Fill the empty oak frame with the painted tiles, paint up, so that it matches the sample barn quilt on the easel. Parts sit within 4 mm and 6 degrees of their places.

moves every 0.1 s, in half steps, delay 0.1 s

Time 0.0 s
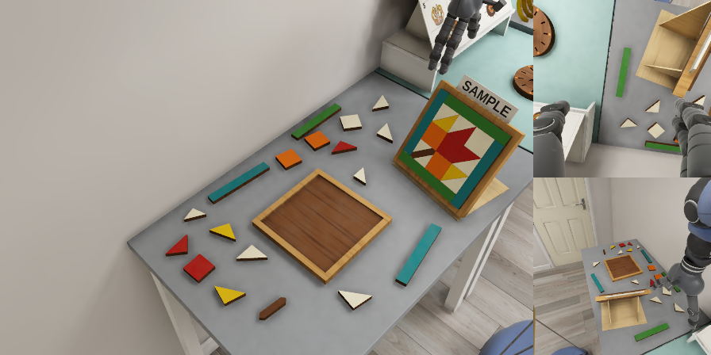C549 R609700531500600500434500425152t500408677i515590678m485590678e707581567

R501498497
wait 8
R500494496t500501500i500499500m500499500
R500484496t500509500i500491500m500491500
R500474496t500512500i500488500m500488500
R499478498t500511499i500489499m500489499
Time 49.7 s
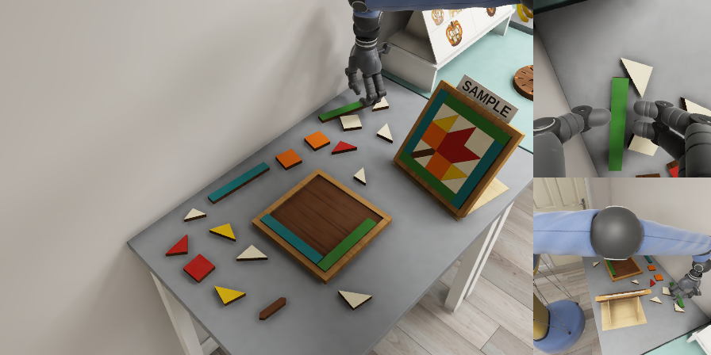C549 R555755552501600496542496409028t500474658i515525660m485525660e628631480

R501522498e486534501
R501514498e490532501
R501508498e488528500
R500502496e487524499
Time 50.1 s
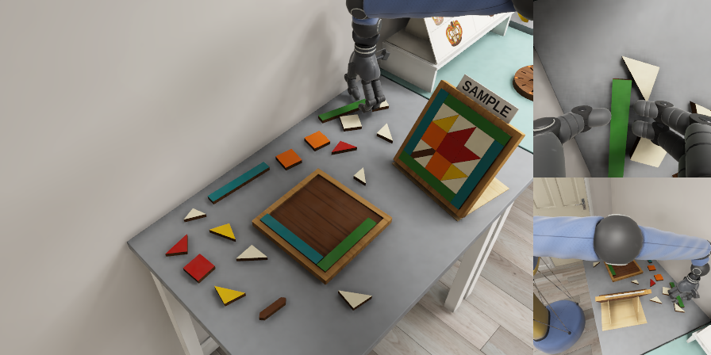C549 R555760552502600496542495409028t500474658i515525660m485525660e627635480

Re491518500
hold
R501496498501498498500
hold
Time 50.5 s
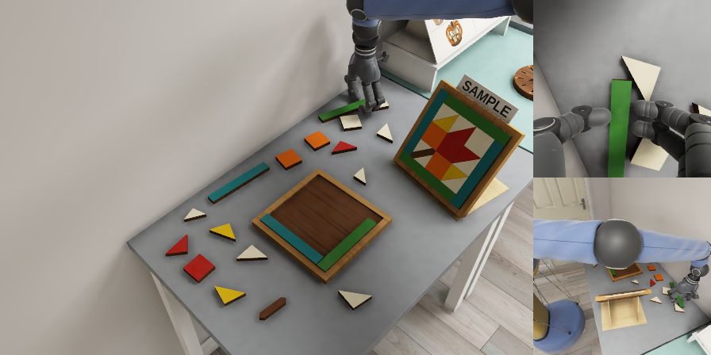C549 R555761552501600496542496409028t500474658i515525660m485525660e628637480

hold
R500496496t500504500i500496500m500496500
Rt500505500i500495500m500495500
Rt500505500i500495500
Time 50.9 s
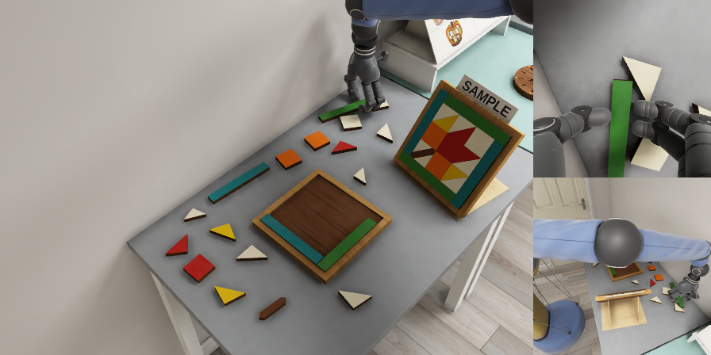C549 R555761552502600496543495410027t500474658i515524660m485524660e627637480

Rt500503500i500495500m500495500
Rt500498500i500499500m500495500
Rt500499499m500501500
Rt500501499i500498499m500500499
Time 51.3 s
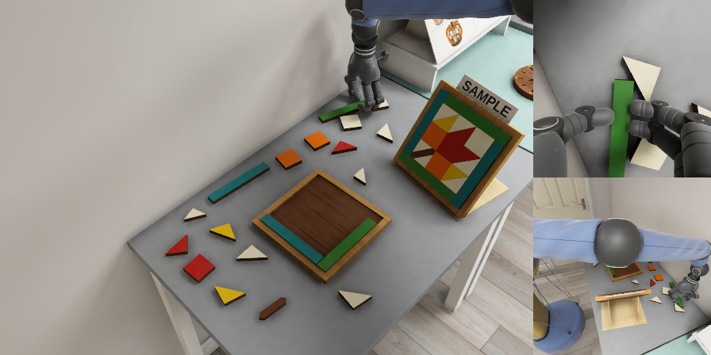C549 R555761552502600496543495410019t500477659i515519660m485519660e627637480

Rt500503498i500497498m500499498
Rt500504499m500497499
hold
Ri500497499
hold
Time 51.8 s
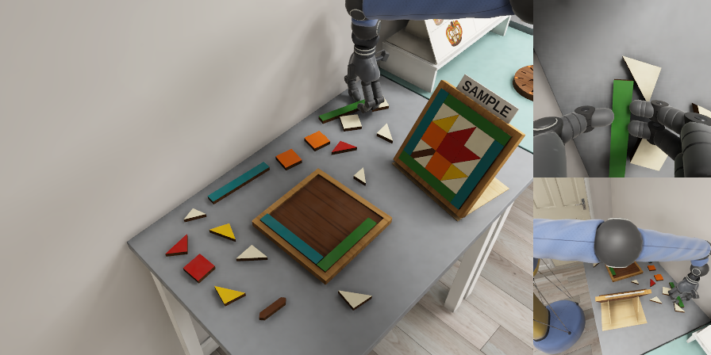C549 R555761552502600496543495410019t500478658i515519660m485519660e627637480

hold
R500486496
R500474496
R501466498
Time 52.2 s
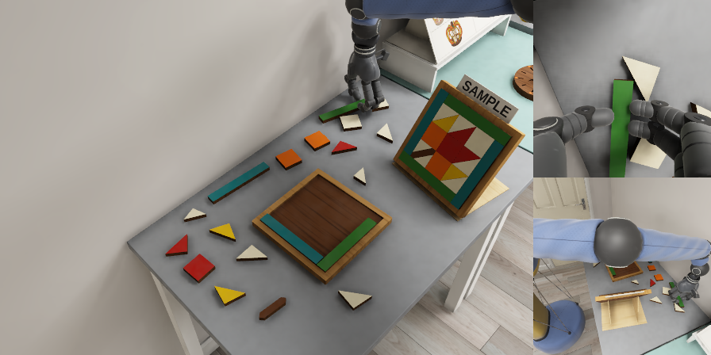C549 R555759552502600496543496410019t500478659i515519660m485519660e627637480

R499462493
R492460477500498500500
R479460459502496501500
R468472437501494503500
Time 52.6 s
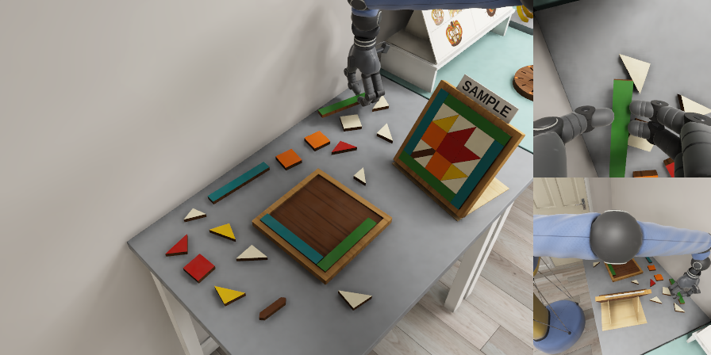C549 R554752549502600497544496410019t500478659i515519660m485519660e629632480

R460482419499492502500
R454492406499490502500
R446496395499488502500e496494500
R447498393499488502500e489492499
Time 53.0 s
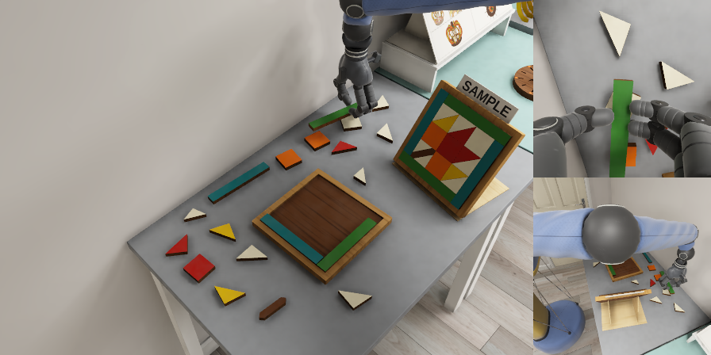C549 R545749531501600498550498413019t500478659i515519660m485519660e634628480

R445496392499488502500
R445498392499488502500
R446496395501488503500
R447498393498488504500
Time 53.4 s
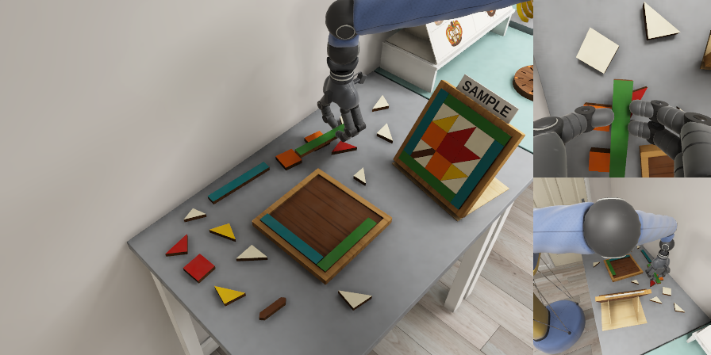C549 R532749508500600499558499418019t500478659i515519660m485519660e632626480

R447496393498488504500e466500495
R447498393499488502500e458498493
R446500395499488502500e455506494
R453508408499490502500e455512494
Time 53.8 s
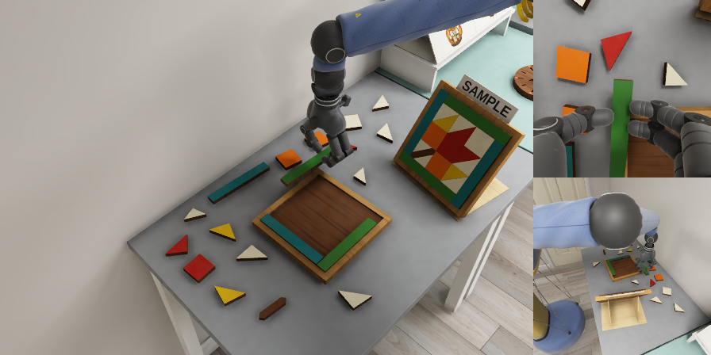C549 R520749485498600499565500424019t500478659i515519660m485519660e625625478

R462516424499492502500e462516495
R474516444499494502500e472516496
R483508461499496502500
R491500479499498502500
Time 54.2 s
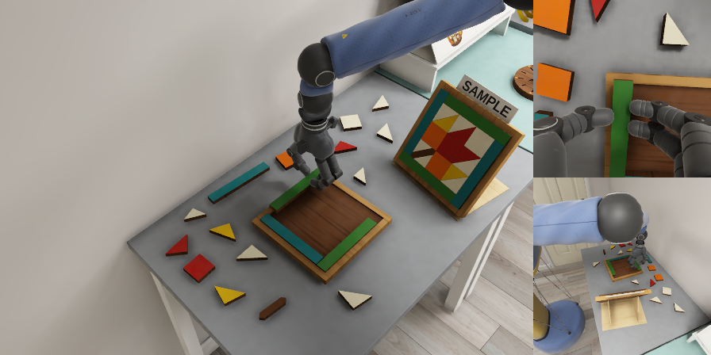C549 R513753470498600499569501428019t500478659i515519660m485519660e617627477

hold
hold
hold
hold
R499502497500500496500
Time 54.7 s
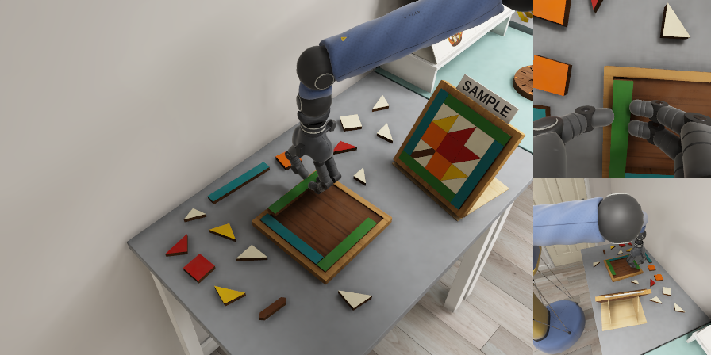C549 R512753469497600498570501428019t500478659i515519660m485519660e616627477

R498506499501500494500
R498504499
R501500498501500498500
R502502496
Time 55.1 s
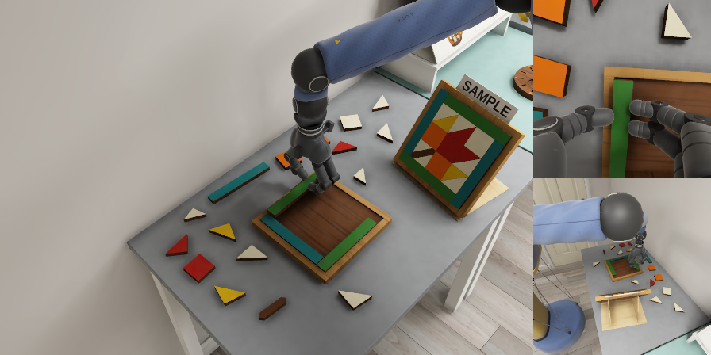C549 R512754469500600499570499428019t500478659i515519660m485519660e613628476

R499506497
R499508497t500505497i500497499m500496498
R501508498
R501506498
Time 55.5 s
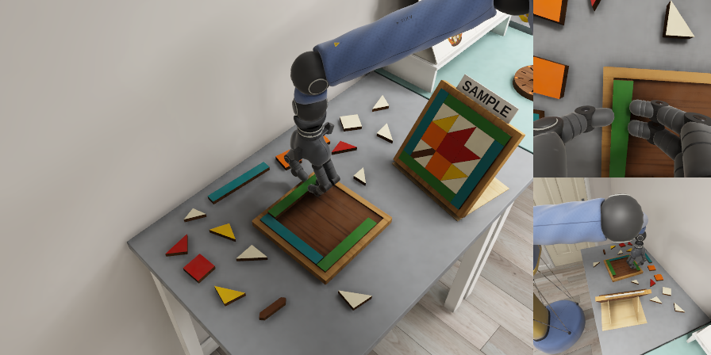C549 R512756469500600499570499428019t500478659i515519660m485519660e612628476

R501502498
hold
R500498500
hold
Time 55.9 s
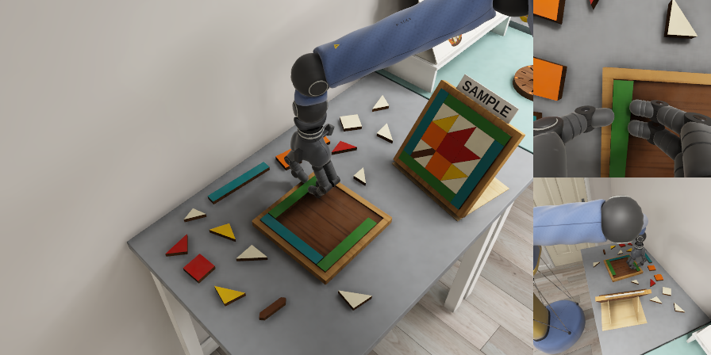C549 R512757469500600499570499428019t500478658i515519660m485519660e612629476

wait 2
Rt500502499i500498500m500498499
Rt500499500i500499500m500499500
Rt500498500i500502500m500502500
Rt500497500i500503500m500503500
Ri500504500m500504500
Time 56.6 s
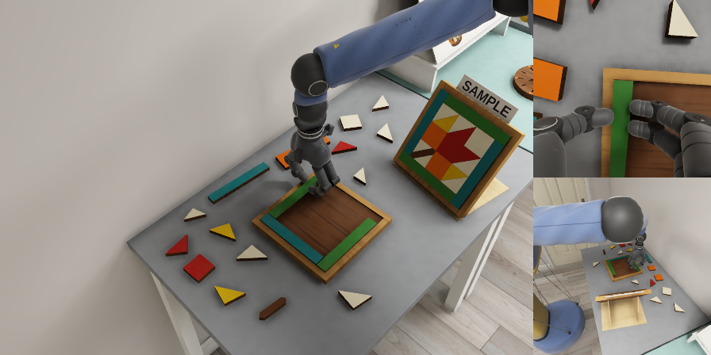C549 R512758470500600499570499428020t500477658i515519661m485519660e612629476

Rt500499500
hold
hold
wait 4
R500486496t500499500i500502499m500502500
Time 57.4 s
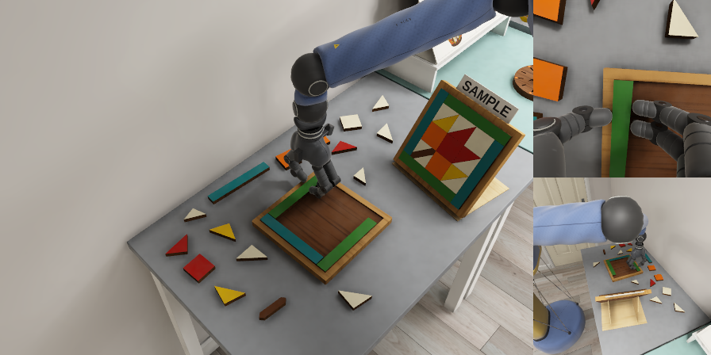C549 R512758470500600499570499428026t500475658i515523661m485523660e612629476

R499474497500502500500
R486464504500512500500i500501500m500501500
R472462510500526500500
R456466514499540502500
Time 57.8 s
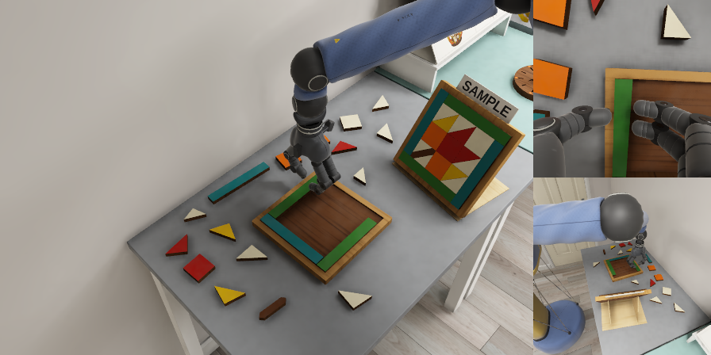C549 R511753470500600499567499426028t500474658i515524660m485525660e612627476

R445472522501554503500e460508489
R434484525501564503500e452516487
R428492527501568503500e444528485
R427498528503572504500e443526483
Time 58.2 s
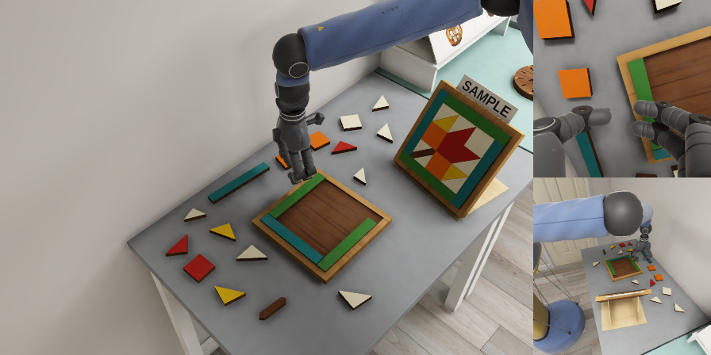C549 R499748475498600499533499406028t500474658i515524660m485525660e605628474

R426496530504572505500e436508476
R426498530504572505500e433506472
R426498528504570505500
R435508523505562503500
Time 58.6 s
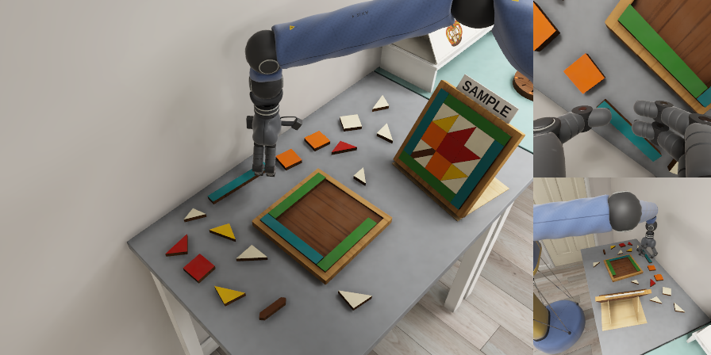C549 R483747482495600501479500402028t500474658i515524660m485525660e591631469

R447514521505552503500
R463514514505538503500
R476508507504524502500
R487502502502512501500
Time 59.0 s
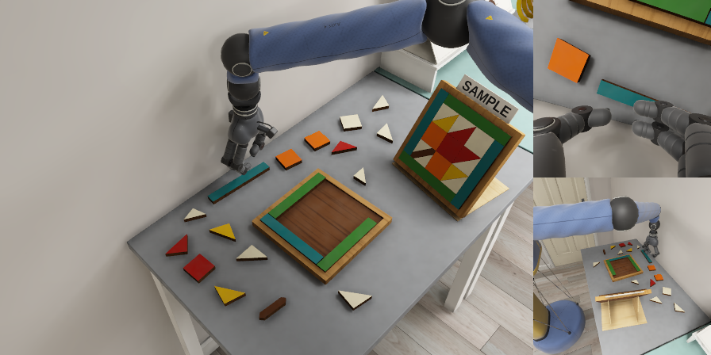C549 R471751487495600505442501418028t500474658i515524660m485525660e579637464

hold
hold
hold
Rm500494504
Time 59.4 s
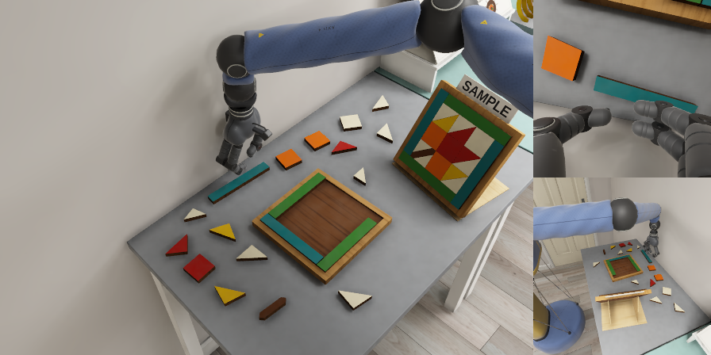C549 R469751488495600506438502422028t500474658i515524660m485525660e577638463

hold
Rm500496504
Rm500502504
Rm500504505
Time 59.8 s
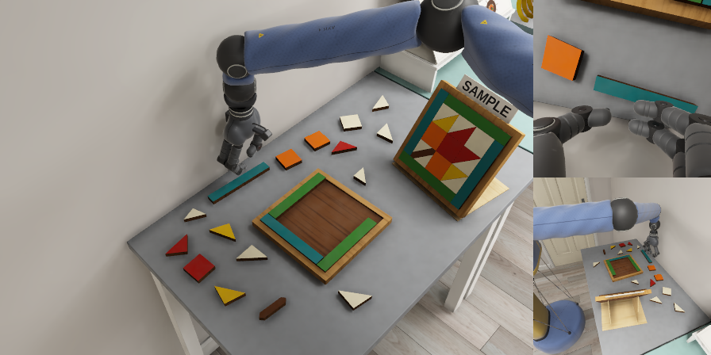C549 R469751488495600506438502422026t500474658i515524660m485520665e577638463

Rm500504505
Rm500505505
Rm500505504
Rm500506504
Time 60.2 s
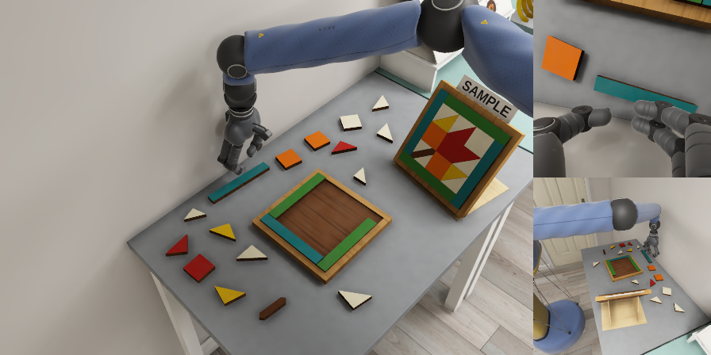C549 R469751488495600506438502422029t500474658i515524660m485526671e578638463

Rm500506504
Rm500506504
Rm500506504
R500498496502500501500
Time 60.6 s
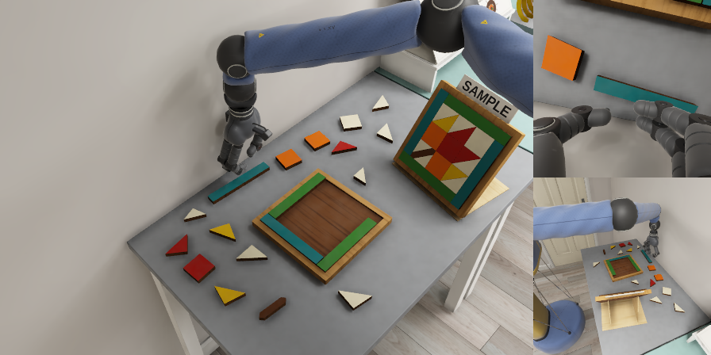C549 R469751488495600506438502422033t500474658i515524660m485534676e578638463

R500504496504500502500
R503514495504500502500
R502520496
R501522498
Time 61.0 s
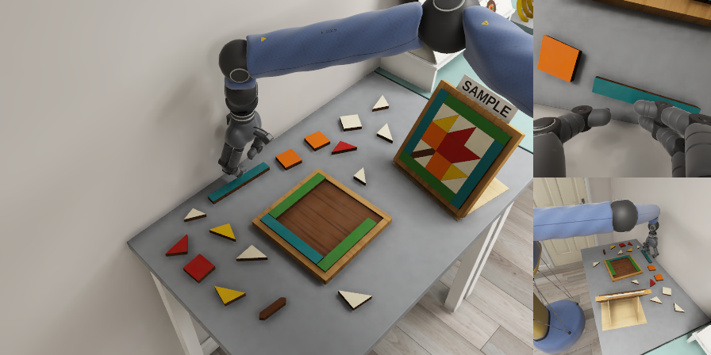C549 R469754487494600508438503422034t500474658i515524660m485537678e578639463

R501516498
R503510495
R506504489
R512500482
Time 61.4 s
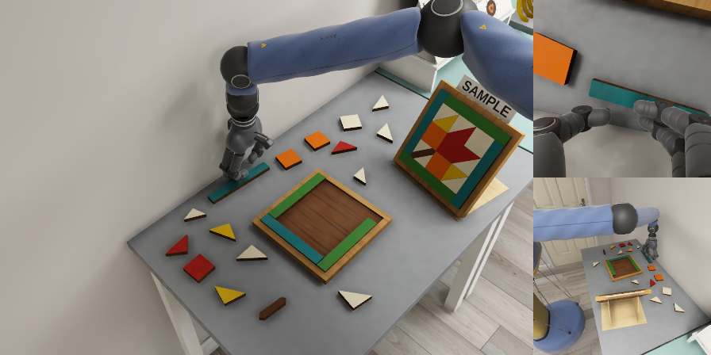C549 R469758487494600508438503422034t500474658i515524660m485537678e578642464

R519496474e518496510
R523496471
R522496469
R520496472
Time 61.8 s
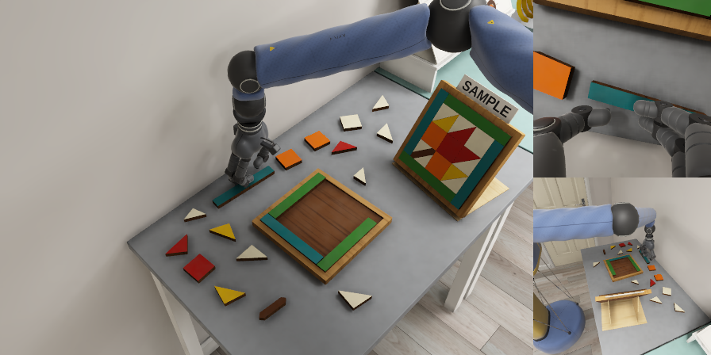C549 R474758482494599508438503422034t500474658i515524660m485537678e583641466

R515496476
R509496484500500500500
R504490493
R501482498
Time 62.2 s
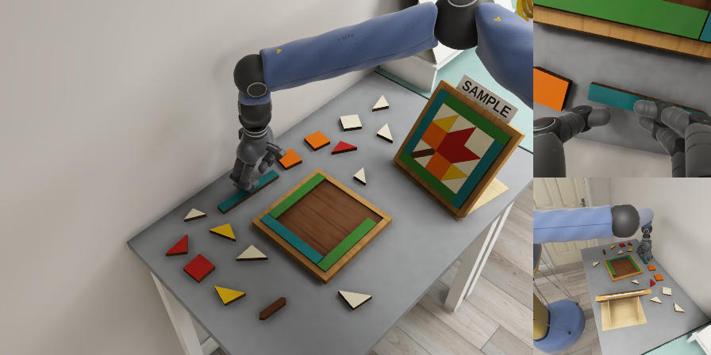C549 R476757478494599509438503422034t500474658i515524660m485537678e586640468

R498472499
R498466499
R498474499
hold
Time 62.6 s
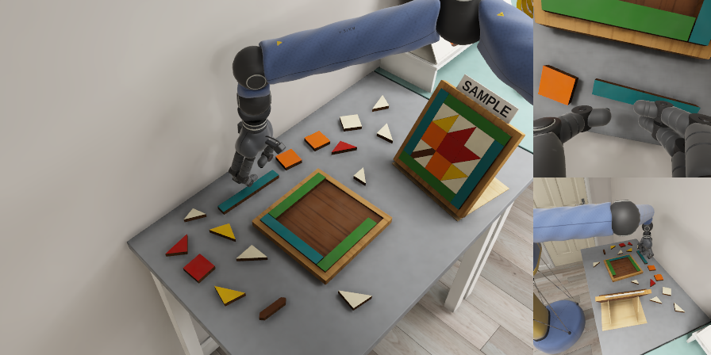C549 R476752479494599508438503422034t500474658i515524660m485537678e587638468

hold
hold
hold
hold
R498488495500488500500m500502487
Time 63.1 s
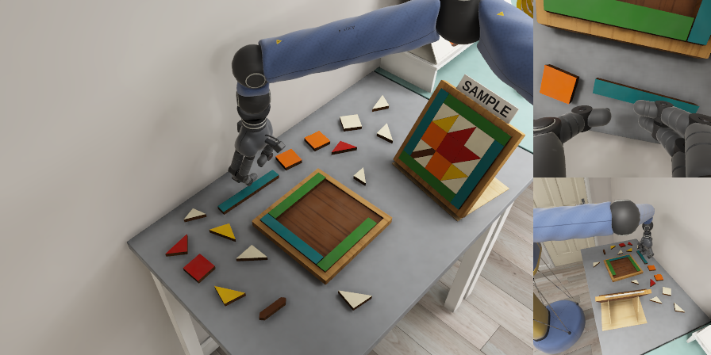C549 R476752479494599508438503422034t500474658i515524660m485537678e587637468

R498482492498474499500m500498482
R497484489498460499500m500497484
R494492485496448498500m500493493e486486492
R494496483497440496500t500498500m500496499e477484487
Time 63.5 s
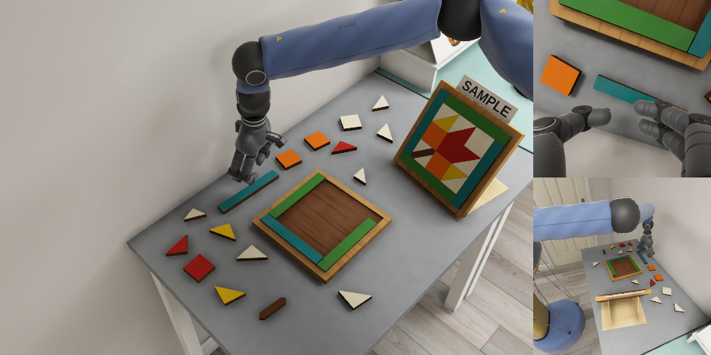C549 R476750478493600506453502412033t500474658i515524660m485534662e587635468

R492498482499434497500t500503499i500497499m500500499e475486487
R493498480500432496500t500501500i500500499m500497500
R493496480498432495500t500501499i500499499m500497499
R493500480498432495500t500504498i500496498m500493498
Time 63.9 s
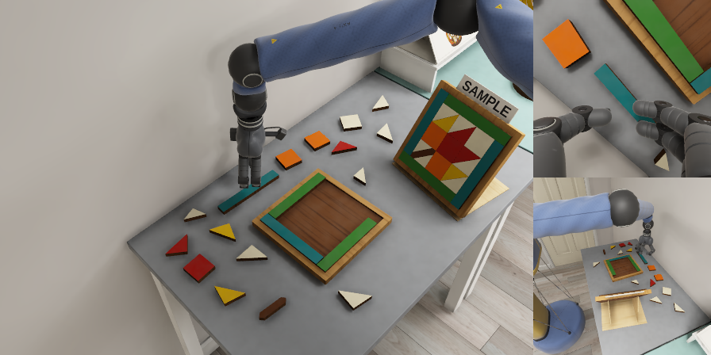C549 R474750474494600502501502400029t500475658i515523660m485530660e583630465

R492506482500432496500t500498501i500501501m500499500
R493510484502440496500t500502500i500499500m500498500
R494514485501452498500t500498501i500503501m500499501e471494482
R495512488501466498500
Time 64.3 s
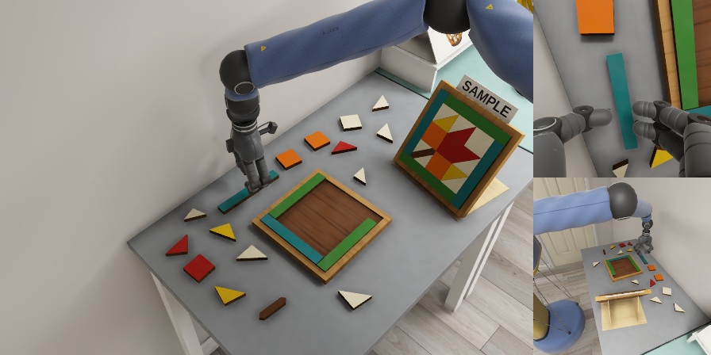C549 R472752471498600500549501413026t500475658i515522659m485526660e577627461

R498508492501476498500t500498501
hold
hold
R502498496500500500500
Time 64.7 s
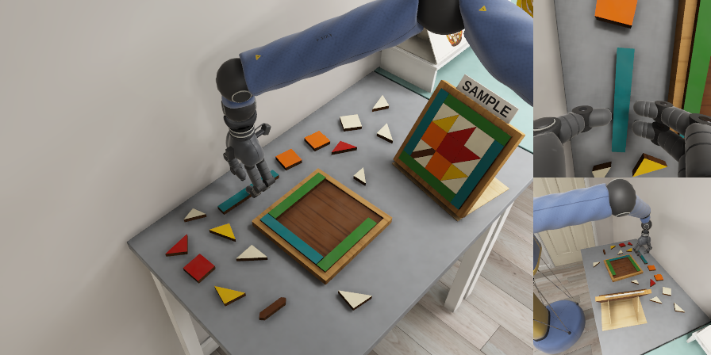C549 R472754470499600500565500424028t500474659i515524660m485525660e574626459

hold
R500500496
R499508497502500501500
R499518497
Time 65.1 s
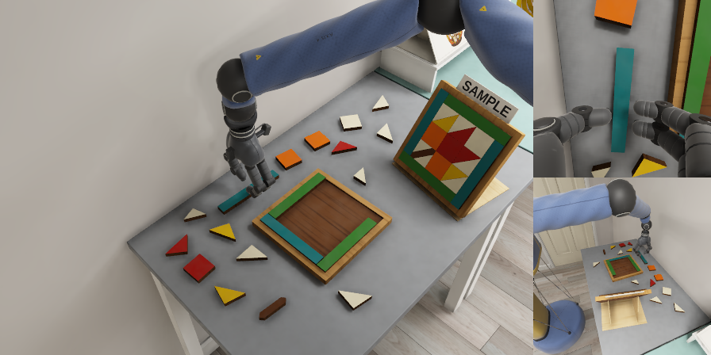C549 R472754469499600499565500424028t500474659i515524660m485525660e574626459

R501522498503500499500
R501520498
R502516496
R502510496
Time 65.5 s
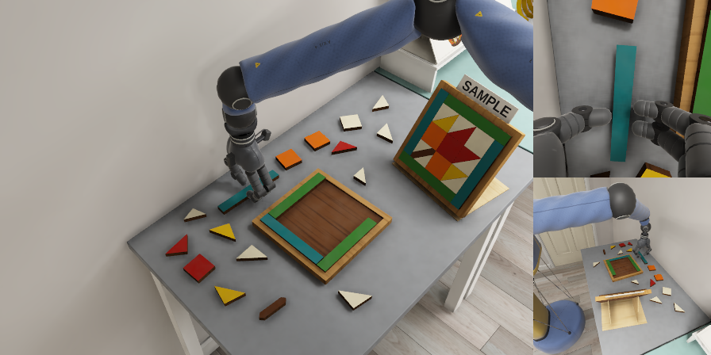C549 R472759469500600501565501424028t500474659i515524660m485525660e573629459

hold
hold
hold
Rt500505500i500495500m500495500
hold
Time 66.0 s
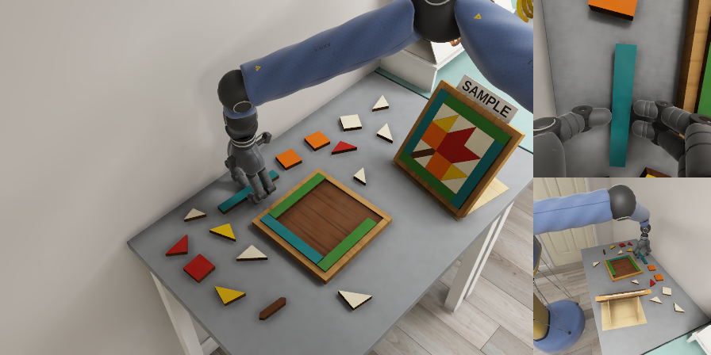C549 R472761469499600501565501424028t500474659i515524660m485525660e573630459

Rt500505500m500495500
Rt500503500i500495500m500495500
Rt500498500i500500501m500499500
Rt500500498i500499499m500499499
Rt500502497i500498498m500498498
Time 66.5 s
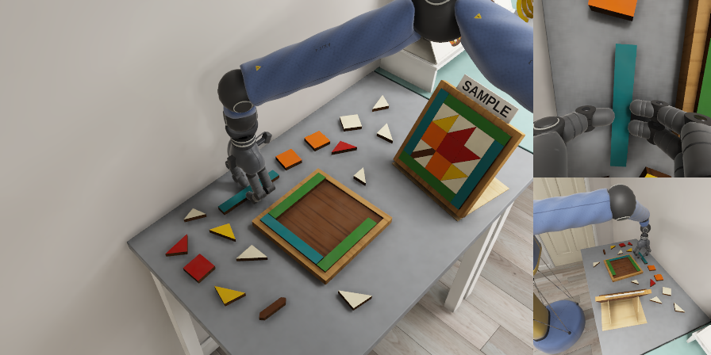C549 R472761469499600501565501424019t500478659i515519660m485519660e573630459

Rt500504498i500496498m500496498
Rm500496499
hold
Ri500497499
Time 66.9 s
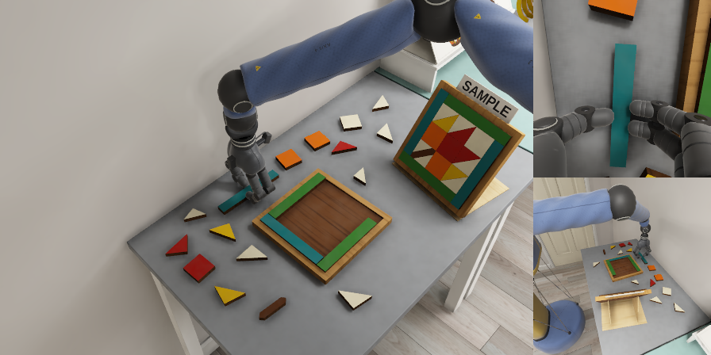C549 R472761469499600501565501424019t500478659i515519660m485519660e573630459

Rm500497499
hold
R499492497
R499484497
R512472495500508500500
R532464492500520500500
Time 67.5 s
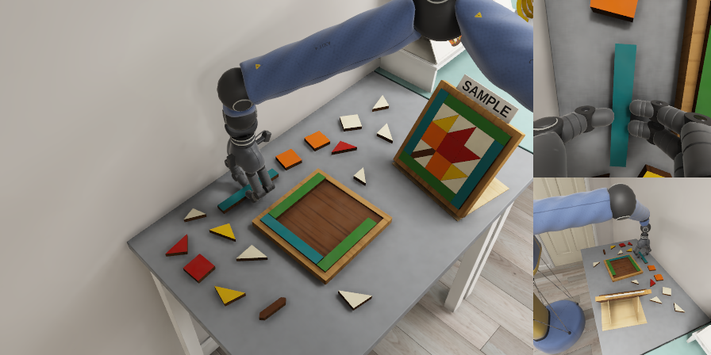C549 R472759469499600501565501424019t500478659i515519660m485519660e573629459

R553458486500534500500
R574458481500550500500
R591470479499562497500e581496540
R605486475499570497500e587508541
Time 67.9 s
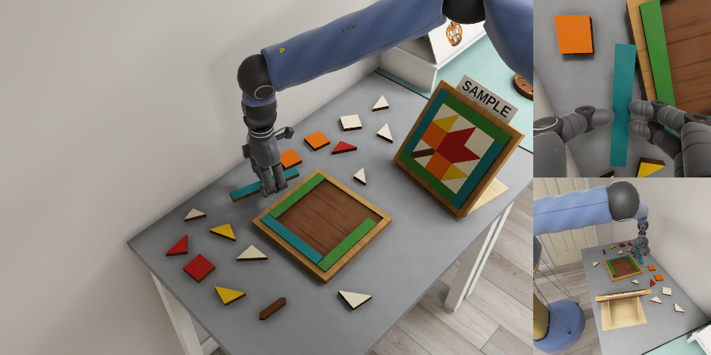C549 R485751467499600502538502408019t500478659i515519660m485519660e586625466

R611496472499574497500e594516540
R610498474498574499500e601520537
R612498475496576498500e597512531
R613500473497576496500e590490522
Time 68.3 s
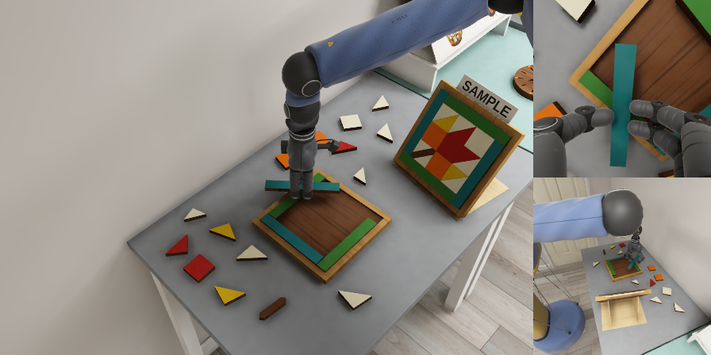C549 R510750462499600502483502401019t500478659i515519660m485519660e608627475

R605506476497570496500e580494517
R590514477499560497500e575512516
R570516481499546497500
R546512487498532499500
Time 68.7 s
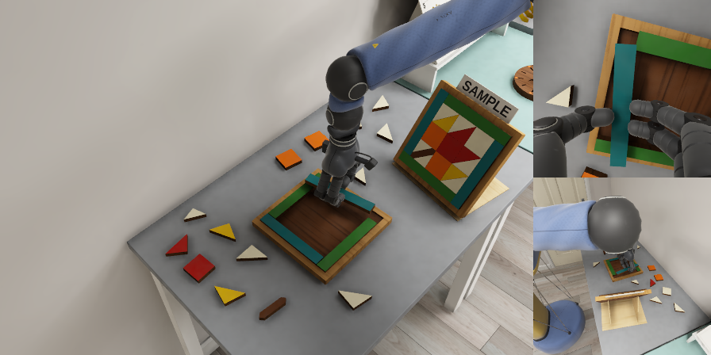C549 R531752457500600501438501422019t500478659i515519660m485519660e627626479

R527506492498520499500
R512502495
R502498496
R499496497499500497500
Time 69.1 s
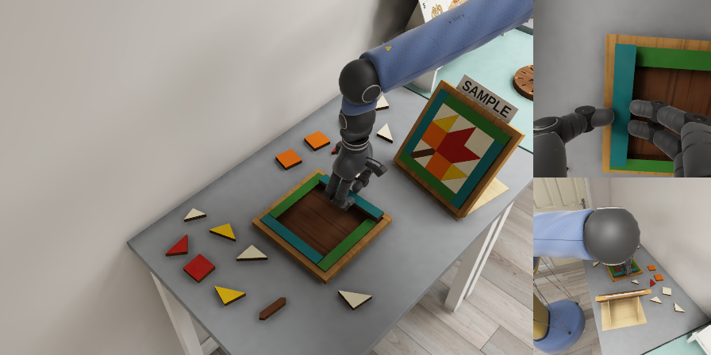C549 R536754456501600500428501430019t500478659i515519660m485519660e633629480

hold
R501498498500500500500
hold
R502500496504500502500
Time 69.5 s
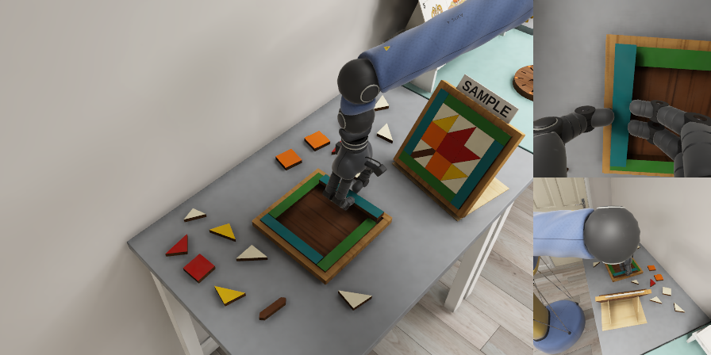C549 R536754456501600500428501430019t500478659i515519660m485519660e633629480

R501502494
R500506496501500503500
R499508497
R501508498
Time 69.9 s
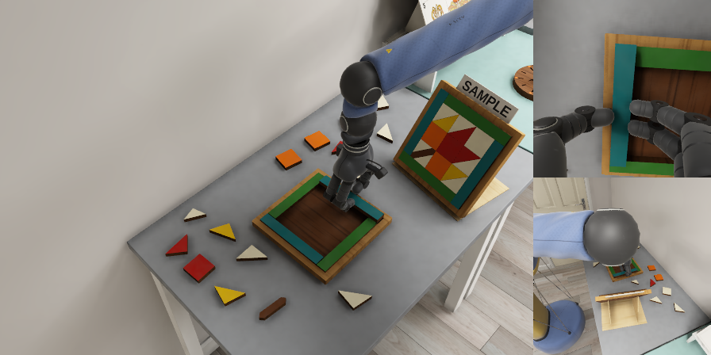C549 R537756456500600501428501430019t500478659i515519660m485519660e634630480

R499506497
R499504497
R502502496
hold
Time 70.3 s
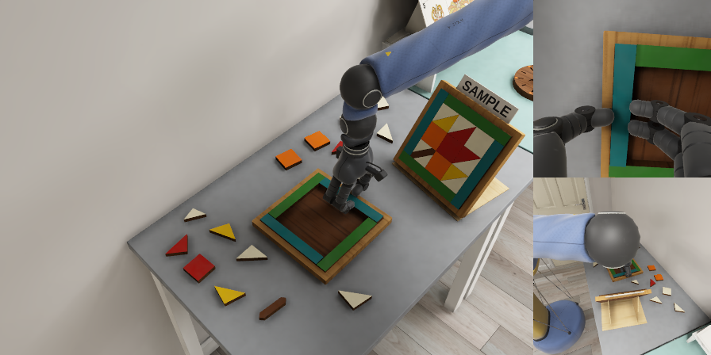C549 R536758456500600501428500430019t500478659i515519660m485519660e634631481

R502498496
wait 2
Rt500502499i500499499m500498499
Rt500499500i500499500m500499500
Rt500498500i500502500m500502500
Rt500497500i500503500m500503500
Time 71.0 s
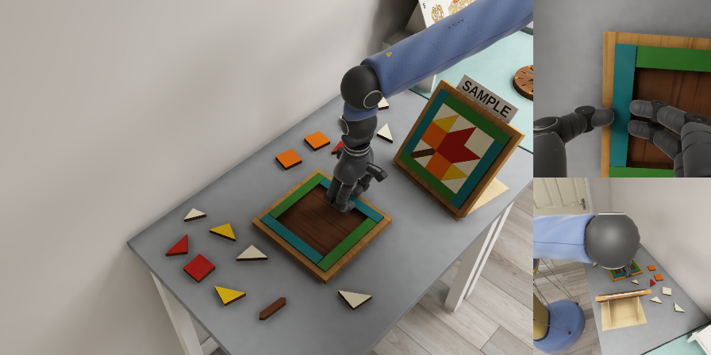C549 R537758456500600501428500430019t500477659i515519660m485519660e634631481

Rt500498500i500504500m500504500
hold
hold
hold
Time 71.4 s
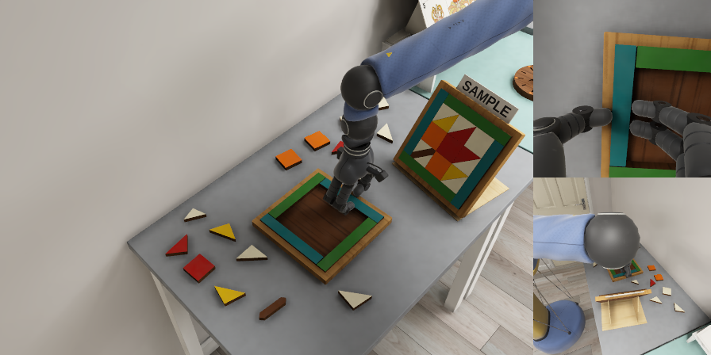C549 R537758456500600501428500430025t500475659i515523660m485523660e634631481

hold
R501496498
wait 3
R499486497t500498500i500503500m500503500
R500474500
R508466518501506498500i500502500
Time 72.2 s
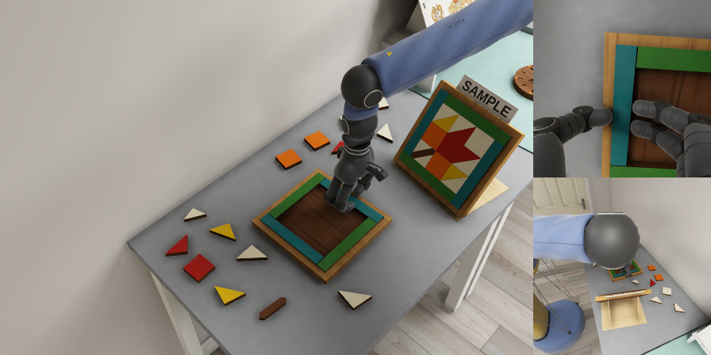C549 R537757456500600501428500430026t500475659i515523660m485523660e634631481

R517464539501514498500e530482500
R526472565500520500500e545490502
R531486585500526500500e546502503
R534494601500530500500e545504502
